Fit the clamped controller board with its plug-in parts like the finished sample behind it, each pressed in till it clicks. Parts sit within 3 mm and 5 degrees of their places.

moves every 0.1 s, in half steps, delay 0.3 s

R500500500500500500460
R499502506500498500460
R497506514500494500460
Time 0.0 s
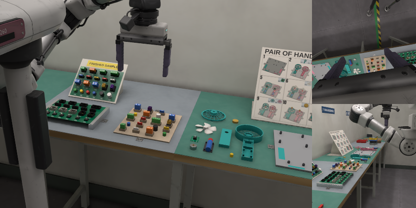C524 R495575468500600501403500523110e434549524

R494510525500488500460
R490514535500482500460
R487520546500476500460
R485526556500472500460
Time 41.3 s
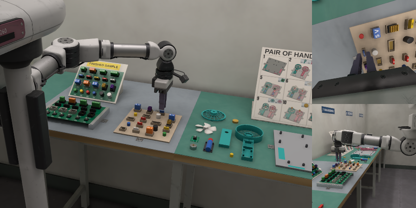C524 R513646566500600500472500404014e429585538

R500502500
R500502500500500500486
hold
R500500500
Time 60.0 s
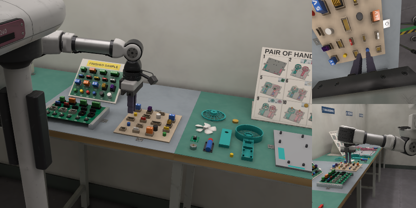C524 R487640542500600500473500404013e398577539

R574512474
R556516480
R536518488
R518516494
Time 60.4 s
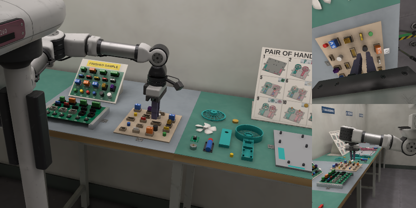C524 R508641534500600500473500404013e419579539

R506512499
R500506500
hold
hold
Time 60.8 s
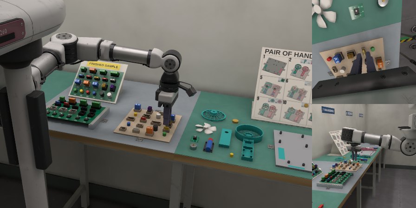C524 R517645532500600500473500404013e428581538

R500500500
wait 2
R500512500
R500522500502502500500
R500522500
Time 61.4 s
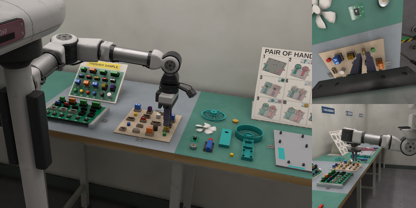C524 R517645532500600500473500404013e428581538

R502514500
hold
hold
R500500500500500500487
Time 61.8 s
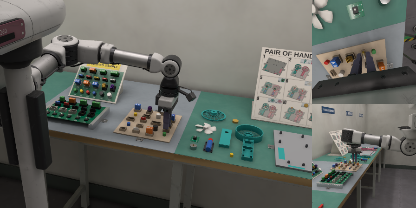C524 R517649531500600500472500404013e428583538

hold
hold
hold
hold
hold
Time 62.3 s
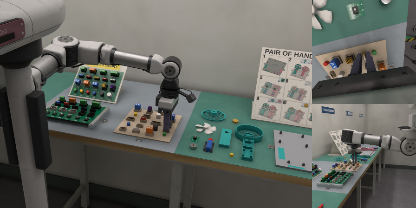C524 R517650532500600500472500404012e429583538

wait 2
R500488500
R496476501
R485466505
R469464511
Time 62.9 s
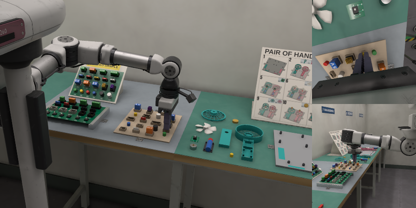C524 R517650531500600500472500404004e429583538

R446470520
R428476526
R415482532498500501500
R406488534
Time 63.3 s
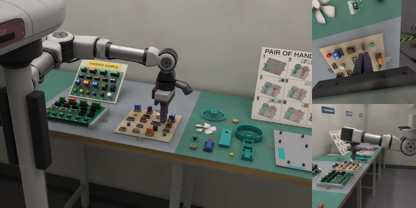C524 R512642533500600501472501404004e425580538

R404494535
R404498535
R404500535
R404500535
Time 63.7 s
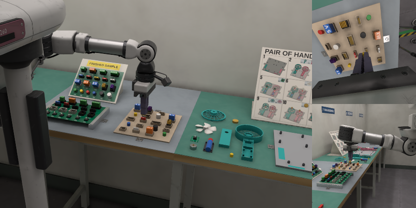C524 R493639540500600500472500404004e407577539

R404500535
R404500535500498500500e414508474
R404500535e417512470
R404502535
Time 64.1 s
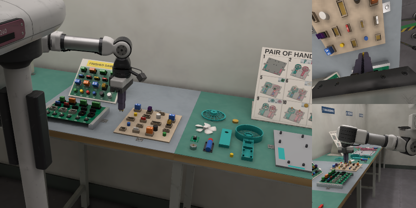C524 R472639547500600500472500404004e386576536

R404502535
R406504536
R413506531
R424506528
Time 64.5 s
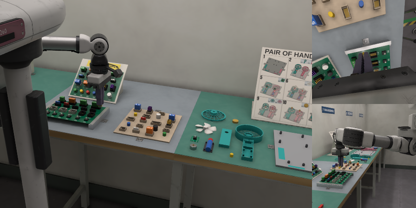C524 R451639555500600500472500404004e367578530

R439508523
R455512516
R473514508
R489512504
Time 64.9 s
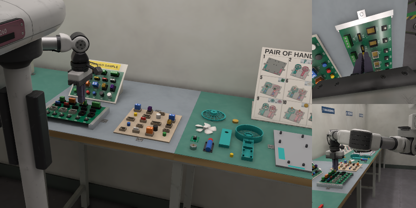C524 R433640561500600500472500404004e354580522

R498508501
hold
hold
hold
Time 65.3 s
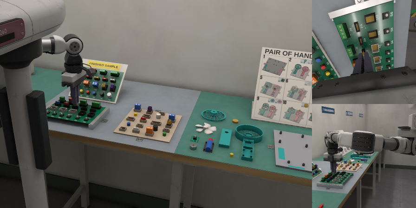C524 R428643563500600500472500404004e350581519

hold
R500504500
R500510500
R500516500
R499518498
R498522500
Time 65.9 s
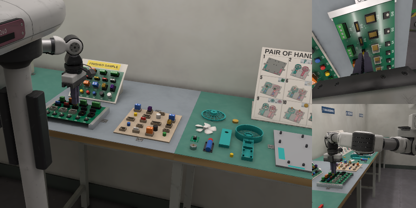C524 R428644563500600500472500404004e350581519

R498526500
R498526500
hold
hold
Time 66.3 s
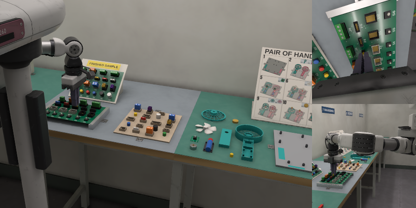C524 R428645563500600501472501404004e350582519

R499532498
R499540498
R497538497
hold
R498524500
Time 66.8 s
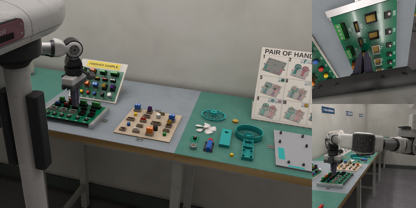C524 R428646563500600501472501404004e350583519

R500510500
R500502500
R500498500
hold
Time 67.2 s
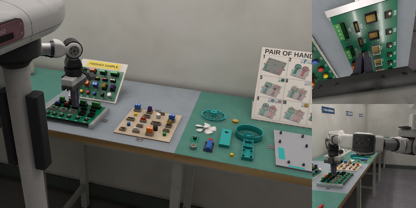C524 R428646563500600501472502404004e350583519

hold
hold
hold
hold
R500498500500500500510
R500498500500500500509
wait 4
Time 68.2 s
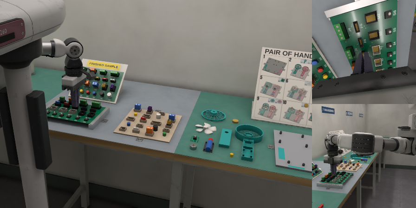C524 R428646563500600500473500404004e350583519

R500494500
R500484500
R511478496
R530480493
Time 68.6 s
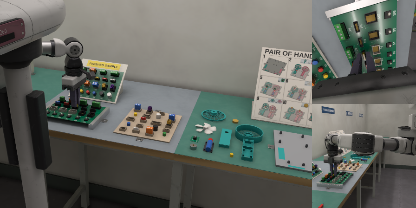C524 R428646563500600500473500404013e350582519

R552484489
R569490485
R582494482
R591496480
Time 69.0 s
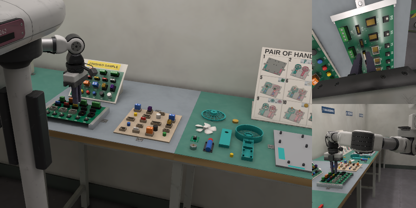C524 R431642562500600500473500404013e352580520

R593496478
R593498478
R595500479
R595500479
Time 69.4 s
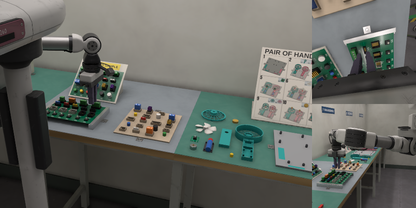C524 R448640559500600500472500404013e364578528

R593502478
R593506478
R589508480
R580510482
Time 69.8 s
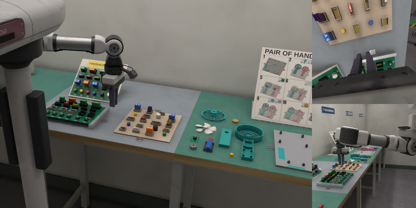C524 R468640554500600500473500404013e382578536

R565514486
R550516489
R532516493
R515516497
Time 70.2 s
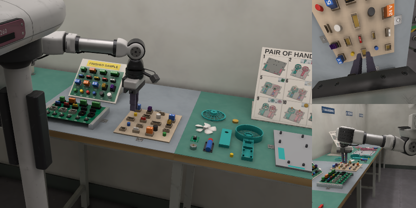C524 R488641550500600500473500404013e400579539

R504512499
hold
hold
hold
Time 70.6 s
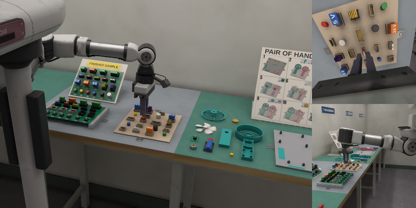C524 R495645548500600500473500404013e407580540

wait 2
R500512500
R500522500
R500522500
R500514500
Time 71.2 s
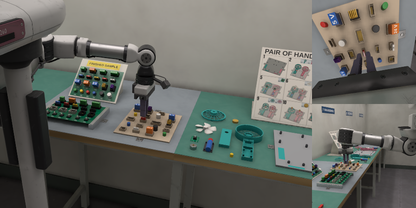C524 R495645548500600500473500404013e407581540

R500506500
R500502500
R500500500500500500487
hold
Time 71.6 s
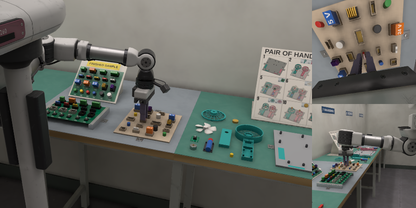C524 R495649548500600500473500404013e407583540

hold
hold
hold
hold
hold
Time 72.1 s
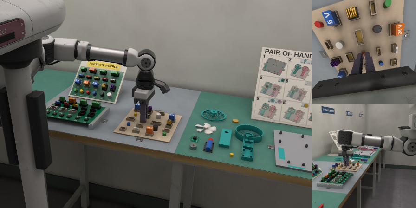C524 R495650548500600500472500404005e407583540

hold
R500490500
R498478501
R485468503e484490498
R468464507e470486497
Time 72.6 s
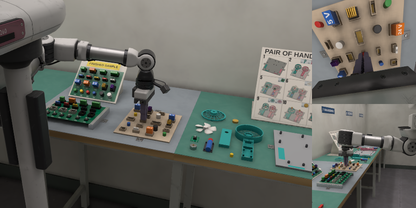C524 R495649548500600500473500404004e407583540

R444468512e450484495
R427474516e428490492
R413482519e419494487
R405490521
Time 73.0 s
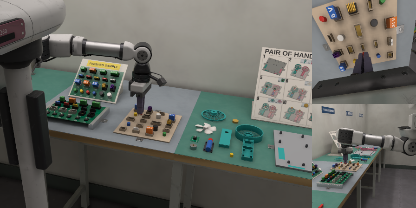C524 R490642549500600500472500404004e403580540

R401494520
R401498520
R400502522
R403504521
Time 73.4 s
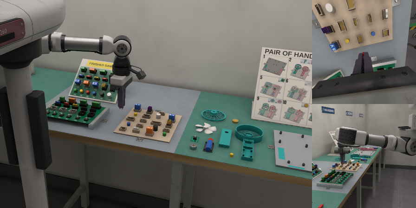C524 R471639553501600500472500404004e386579537

R412506519
R422508517
R437508514
R455510510
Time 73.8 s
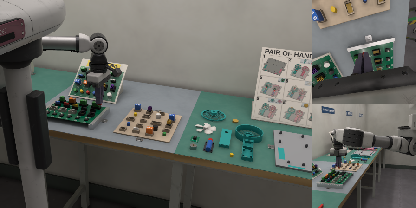C524 R450639558500600500472500404004e367579530

R474512506
R489514504
hold
R500502500
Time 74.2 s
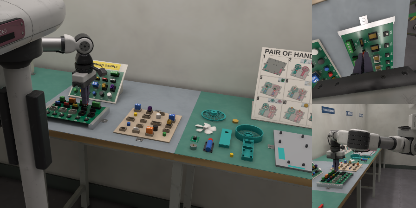C524 R437641560500600500473500404004e357580524

hold
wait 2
R500506498
R500510498
R500514500
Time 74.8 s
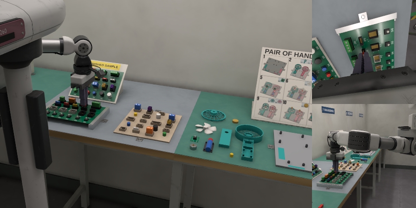C524 R437643560500600500473500404004e356581523

R500518500
R498522500
R498526500
R498528500
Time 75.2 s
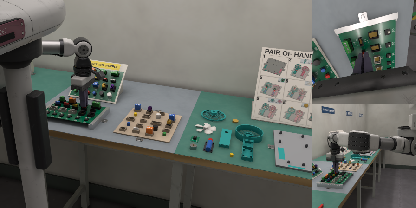C524 R437644560500600500473500404004e356581523

hold
hold
R497532497
R497538497
R497538497
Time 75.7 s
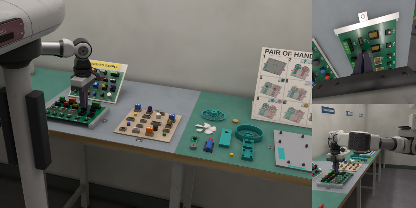C524 R437645560500600501473501404004e356582523

hold
R499524498
R498510500
R498502500
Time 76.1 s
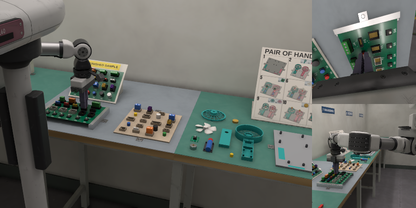C524 R437646560501600502472502404004e355582523

R500498500
hold
hold
hold
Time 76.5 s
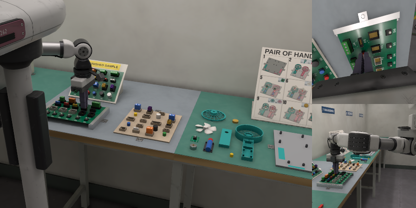C524 R437646560500600500473500404004e356582523

hold
hold
R500498500500500500510
R500498500500500500509
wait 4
R500494500
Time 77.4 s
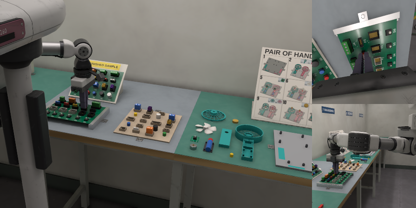C524 R437646560500600500473500404011e356582523

R500484500
R510478492
R529480480
R550484471
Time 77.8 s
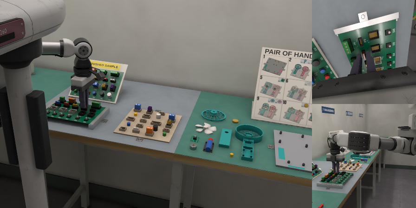C524 R437644560500600500473500404013e356582523

R564488462
R574492454
R582496447
R586498446
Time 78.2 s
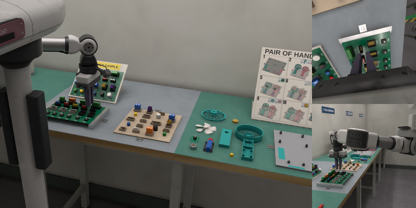C524 R444640556500600500473500404013e359579525

R587500444
R586502446
R586506446e582502525
R582508449e583506521
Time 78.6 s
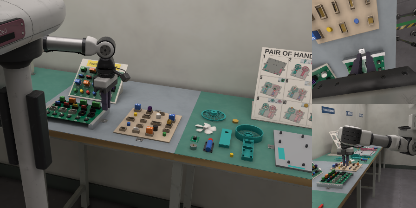C524 R462639544500600500473500404013e372577532

R572510453e572508517
R560514463
R546516472
R529518480500500500500
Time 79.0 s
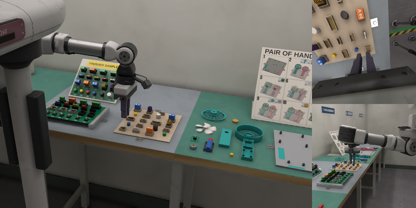C524 R481641533500600500473500404013e390577537

R514516491
R505512497
hold
hold
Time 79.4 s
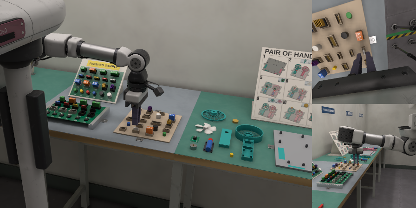C524 R489644527500600500473500404013e401578539

hold
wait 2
R500512502
R500522502
R500522500
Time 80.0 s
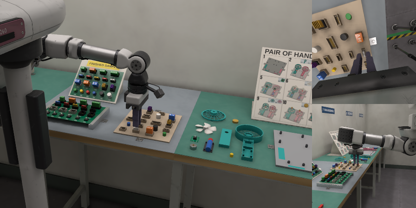C524 R490645527500600500473500404013e402579540

R500514500
R500506500
hold
R500500500500500500487
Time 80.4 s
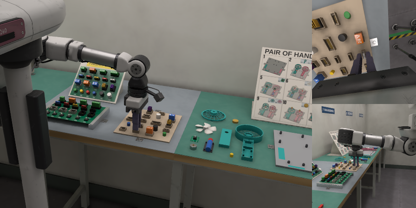C524 R490649528500600500473500404013e402581540

hold
hold
hold
hold
hold
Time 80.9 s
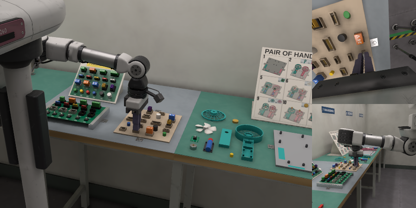C524 R490650528500600500473500404005e402581540

R500488500
R498476501
R486466509
R471462520
R449466535
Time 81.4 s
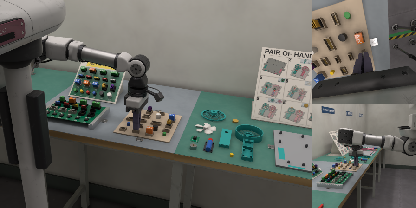C524 R490648528500600500473500404004e402580540

R431474548
R419484557
R414490562
R411498564
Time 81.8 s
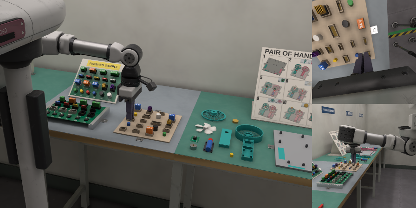C524 R481641533500600500473500404004e395577538

R412502562
R419506557
R429508549
R442510538
